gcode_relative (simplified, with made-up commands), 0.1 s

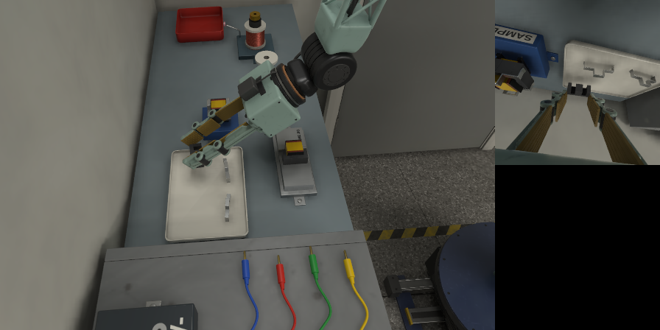R 978 -171 66, 82 8 -57, -10 100 1, 54. Base. Camera 883 379 696, -2 -62 -79, -100 7 -2

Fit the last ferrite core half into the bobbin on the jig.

G91 G1 X-10.8 Y-1.4 Z7.3 A0.1 B0.0 C-4.8 S46.5
